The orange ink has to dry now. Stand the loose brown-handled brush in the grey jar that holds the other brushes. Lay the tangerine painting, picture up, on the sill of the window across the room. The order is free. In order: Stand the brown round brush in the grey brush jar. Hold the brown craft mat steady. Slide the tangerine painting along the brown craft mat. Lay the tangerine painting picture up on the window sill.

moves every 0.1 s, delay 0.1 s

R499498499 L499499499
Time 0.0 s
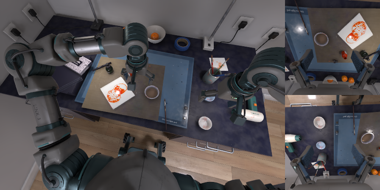C568 R570609286501600501402500521096e627571231 L497618313500600500402500520096e419575302 E512567

B495500500
B482500500
B467500500
B456500500
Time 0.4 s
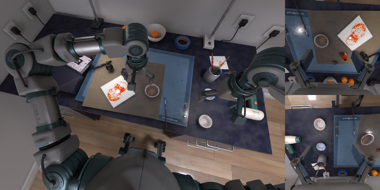C569 R570609285500600500402500521096e626570229 L497618312500600499402500520096e418575301 E512567

B451500500
B454500500
B465500500
B481500500
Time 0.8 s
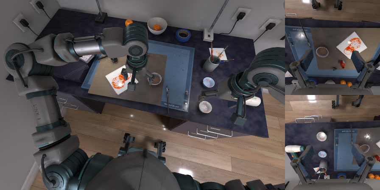C568 R571609286501600501402500521096e627571233 L497618314500600500402500520096e419575304 E512567

hold
hold
hold
hold
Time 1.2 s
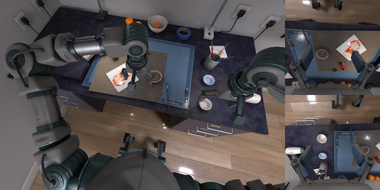C568 R570609286500600500402500521096e627571231 L497619313500600499402500520096e419575302 E512567

hold
R499499499
L499499500
hold
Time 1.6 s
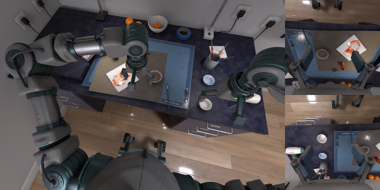C568 R570609286500600500402500521096e627571231 L497618313500600499402500520096e419575302 E512567

hold
R499497499
R499492498e503511512 L499492499e502507505
R498484498501500500500e505516519 L499483498501500500500e504508507
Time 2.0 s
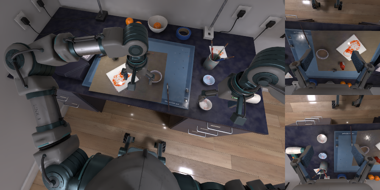C568 R570609286501600500402500520096e628573234 L497618314500600500402500520096e419576304 E512567

R499477498e503513521 L499477498e506504506
R499472498e499508521 L499473497e507500505
R499473499e497503518 L499473498e507496503
R498478500e496498514 L499478500e505494501
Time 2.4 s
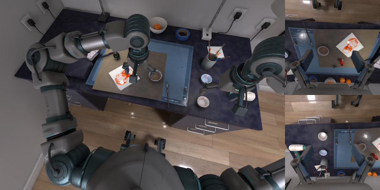C568 R572607294500600502402500521096e630586249 L499616321500600500402500520096e423585314 E512567

R498479500e495495511 L499479500e505493501
R499480500e496491507 L499480500e505494501
R499483500e497486502 L499483500e505496501
R499489500e498487500 L499489500e505501502
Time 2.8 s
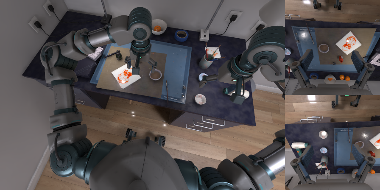C568 R574609302500600501402500521096e630592259 L501618329500600500402500520096e427592321 E512567

R499496500499500500500e499495501 L499497500499500500500e505508504
hold
hold
hold
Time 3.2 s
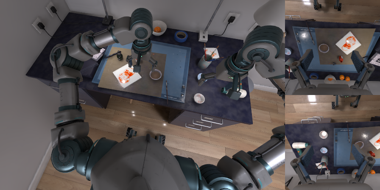C568 R574611304500600500402500521096e630593260 L501620331500600499402500520096e428597323 E512567

hold
R498499499501502499497
R497502501500505499493e500495498
R496505504500508500500e499493498
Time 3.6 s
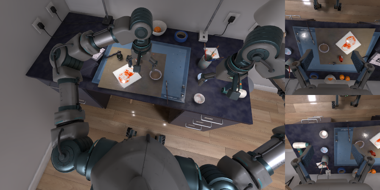C568 R574612304501600500403501524090e630592260 L501620331500600499402500520096e428596323 E512567

R495506505500511500497e498492499
R493509506500515500500e498490498
R493511507501517500496e497490499
R493512508501518500500e497496503
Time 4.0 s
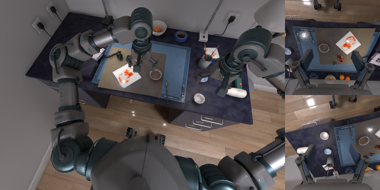C568 R572616307501600500410501544083e629587259 L501620331500600499402500520096e428596323 E512567

R493512508500518500497
R493512508500519500500
R493512508501519500496
R493511508501518500500
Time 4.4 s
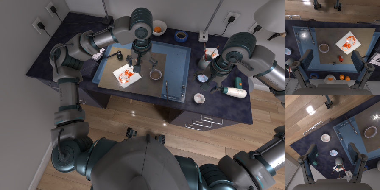C568 R569623311501600500427501568077e628588261 L501620331500600499402500520096e428596323 E512567

R493511508501518500497
R493512508500518500500
R492512508500518501496
R493512508501518500500e495500507
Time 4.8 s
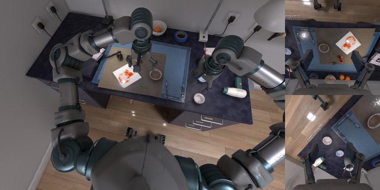C568 R566629315501600500448500586070e626589265 L501620331500600499402500520096e428596323 E512567

R493512508501518500497
R493511508500518500500
R493512508500518500497
R493512508501518500500
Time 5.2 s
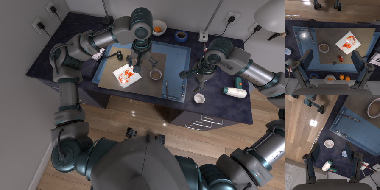C568 R564635319501600500474500597064e624590268 L501620331500600499402500520096e428596323 E512567

R493512507501518500496
R493512507500518500500
R493512508500518500497
R493513508501518500500
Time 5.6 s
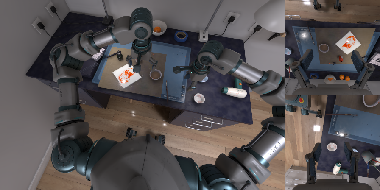C568 R561641323501600500502500600058e621591272 L501620331500600499402500520096e428596323 E512567

R493515508501518500496e494503508
R494516508500518500500e494503508
R493516508501518500497
R493517508501518500500
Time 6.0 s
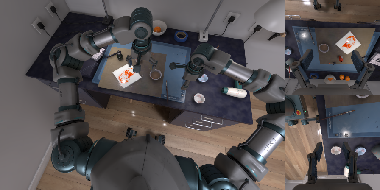C568 R558649327501600500529500596051e619593275 L501620331500600499402500520096e428596323 E512567

R494517508500518500496
R494517508500518500500
R494517508501518500497
R493517508501518500500
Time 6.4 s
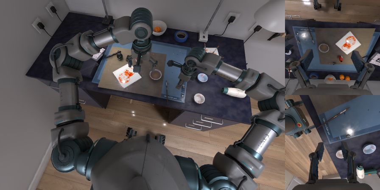C568 R556657331501600500555499584045e616596279 L501620331500600499402500520096e428596323 E512567

R493517508501518500497
R493517508501518500500
R493518508500518500496
R494518508500518500500
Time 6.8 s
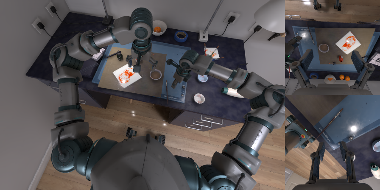C568 R553665335501600500576499565038e612600283 L501620331500600499402500520096e428596323 E512567

R494518508501518500497e490506509
R494517508501518500500
R493516507501518500496
R493517507501518500500
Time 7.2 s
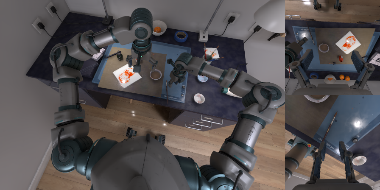C568 R550674339501600500591499542031e608603287 L501620331500600499402500520096e428596323 E512567

R494517508501518500497
R494518508500518501500
R494517508500517501500
R495515507501516500500
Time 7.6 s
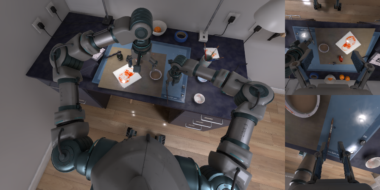C568 R548682343500600500599500516028e604608290 L501620331500600499402500520096e428596323 E512567

R495512505501513500500
R497508504501509500500
R498504502500506500500
R499501500500503500500
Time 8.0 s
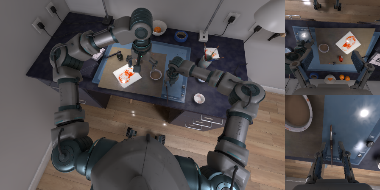C568 R546687345500600500600500500028e602611291 L501620331500600499402500520096e428596323 E512567

hold
hold
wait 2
R500497498
hold
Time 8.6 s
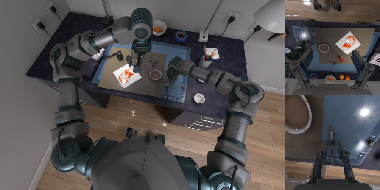C568 R546687345500600500600500500028e602610291 L501620331500600499402500520096e428596323 E512567

hold
hold
R499499499500500500497
R499501498
R499503497
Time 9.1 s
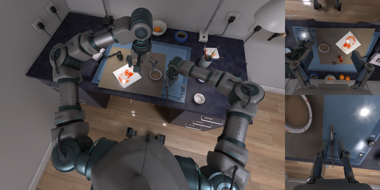C568 R546687345500600500600500500025e602611291 L501620331500600499402500520096e428596323 E512567

R499504497500501500500
R499504498
R499504499
R499504498
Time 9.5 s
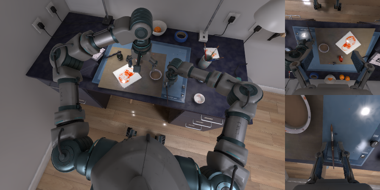C568 R546690345500600500600500499025e601612292 L501620331500600499402500520096e428596323 E512567

R500504498
R500504499
R500504499
R500504499
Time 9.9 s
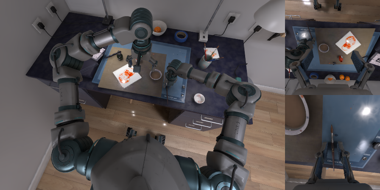C568 R545692344500600500600500499025e601613292 L501620331500600499402500520096e428596323 E512567

R500503499
R500503499
R500498499
hold
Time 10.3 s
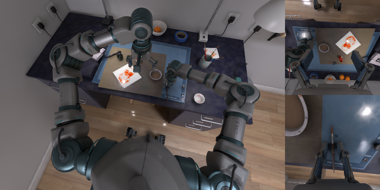C568 R546693345501600500600499499025e601614292 L501620331500600499402500520096e428597324 E512567

hold
hold
hold
hold
R500499499500500500475
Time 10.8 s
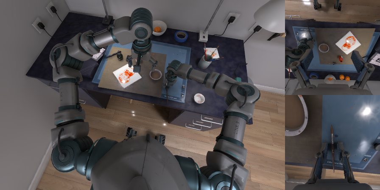C568 R546693344500600500600500499025e601614292 L501620331500600499402500520096e428596323 E512567

R500498499
hold
hold
hold
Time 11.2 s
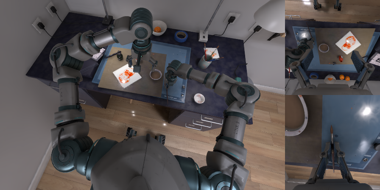C568 R546693344500600500600500499007e601614292 L501620331500600499402500520096e428596323 E512567

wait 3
R500493499
R500487499
R503480500501500500500
R506475500503500500500
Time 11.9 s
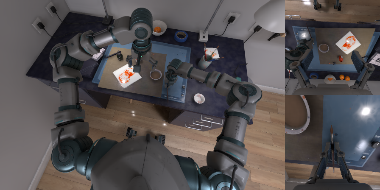C568 R546688345500600501600500499007e602611291 L501620331500600499402500520096e428596323 E512567

R512471502507500500500
R517470504511500499500
R523473506514501499500
R527476507517501499500
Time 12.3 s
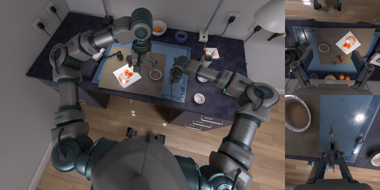C568 R553676347501599517600499498007e611604285 L501620331500600499402500520096e428596323 E512567

R529478508518501500500
R530478508518500499500
R530478507518500499500
R529478508518501499500e523498474
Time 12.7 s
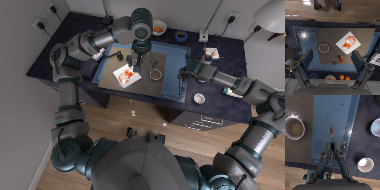C568 R566667351502590543600499497007e622602274 L501620331500600499402500520096e428596323 E512567

R529478508519501499500e520498474
R529478508519501499500
R529476507519500499500
R529478506518500499500
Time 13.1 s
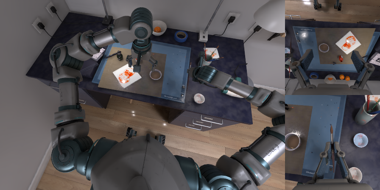C568 R579658355503575567600499496007e632602262 L501620331500600499402500520096e428597324 E512567

R529477508518501499500
R529478508518501499500
R528477508519501499500
R528477507519501499500
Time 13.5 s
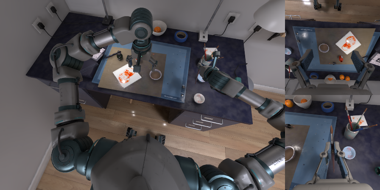C568 R592648359505554584600499495007e638607250 L501620331500600499402500520096e428597324 E512567

R528476507519500499500e508510480
R527477507518500499500e506511483
R519483505514500499500e504522488
R511488504510500500500e502530493
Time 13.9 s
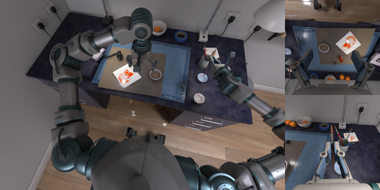C568 R603640362505531595600499495007e641613242 L501621332500600499402500520096e428597324 E512567

R507491503508500500500e499539496
R508490503507500499500e497545495
R510489502507501499500e494546495
R512489503508501500500e489550498
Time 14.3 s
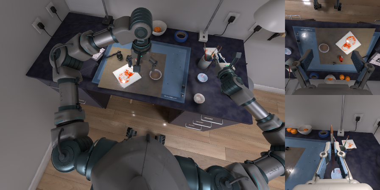C568 R607635363506521598600499495007e640630238 L501620331500600499402500520096e428596323 E512567

R515488505510501500500e483557500
R519489507512501500500e478558502
R519493513511502500500e476549509
R516499519509502499500e475538516
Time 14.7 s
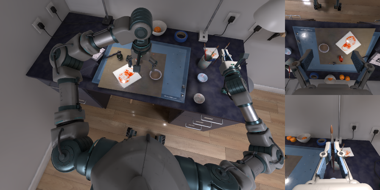C568 R615632367506507600600500494007e633651239 L501620331500600499402500520096e428597324 E512567

R509507525507501499500e473531523
R504514529e472526528
R501517529e473521529
R499515526e475515527
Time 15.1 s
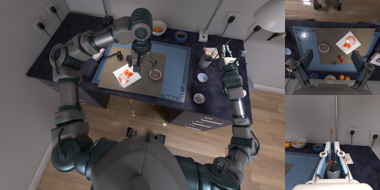C568 R619638379507501600600499493007e622662249 L501621331500600499402500520096e428597323 E512567

R498510520e480510521
R498505513e487505515
R498502506
hold
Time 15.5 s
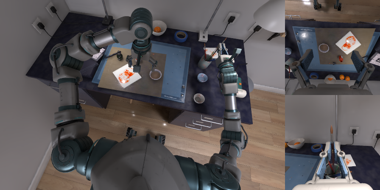C568 R620641385507501600600500493007e616665254 L501620331500600499402500520096e428596323 E512567

R498498500
hold
R498498499
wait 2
R498500499
R497504498e492507502
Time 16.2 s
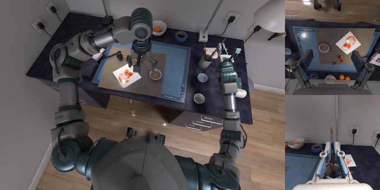C568 R619641386507501600600500493007e616665254 L501620331500600499402500520096e428596323 E512567

R497510498501500501500e487512501
R496515498e486514501
R497519498e486514500
R498523499e485514500
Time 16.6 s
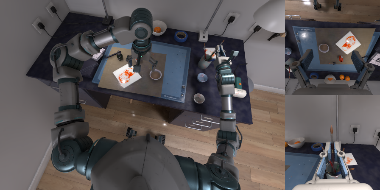C568 R618647385507500600600501493007e611671254 L501620331500600499402500520096e428597323 E512567

R498524499e486512500
R499524499e488510499
R499521499e489508500
R499516499e491506501
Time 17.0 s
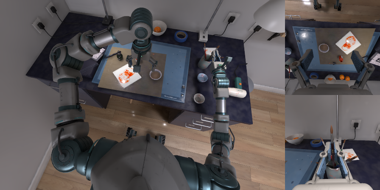C568 R618659385507500600600501493007e606676252 L501620331500600499402500520096e428596323 E512567

R498511499e494504501
R499507499e496502502
Re498500502
hold
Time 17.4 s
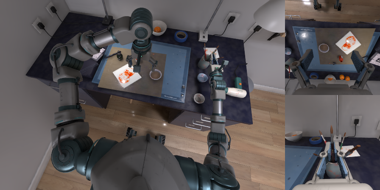C568 R618664385507500600600501493007e604678252 L501620331500600499402500520096e428596323 E512567

hold
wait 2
R498498499
R497497499
hold
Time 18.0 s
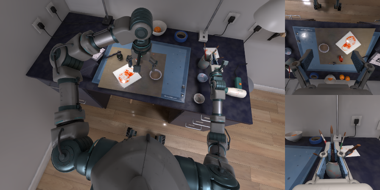C568 R618664385507500600600501493007e603678252 L501620331500600499402500520096e428596323 E512567

hold
hold
R499500500
R499502500
R499503499
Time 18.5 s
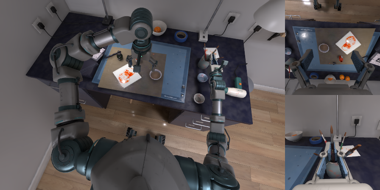C568 R618664385507500600600501493007e603678252 L501620331500600499402500520096e428596323 E512567

R499504498
R499504499
R498504499
R498503499
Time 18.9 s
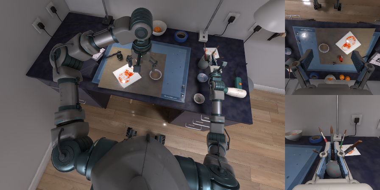C568 R618667385507500600600501493007e603678252 L501620331500600499402500520096e428596323 E512567

R499498499
hold
hold
hold
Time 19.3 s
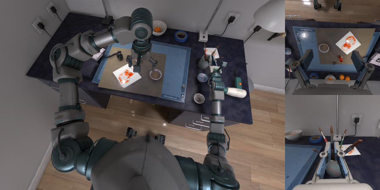C568 R618667385507500600600501493007e603678252 L501620331500600499402500520096e428597323 E512567

hold
hold
R498498499500500500523 L497503503501500500500
L494508507502500500496e492500499
R498497496 L491515513503500499500e484496495
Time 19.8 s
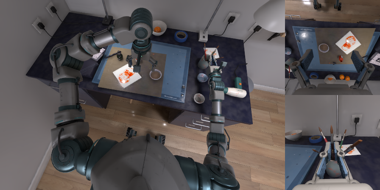C568 R618667385507500600600501493010e603678252 L501622332499600500402499520096e426597323 E512567

R498496491 L488520519504499499496e481494494
R498496484 L484526525505499499500e479495493
R497494479 L482531529506500498500e479504494
R496493473 L481534531506500498500e481515497
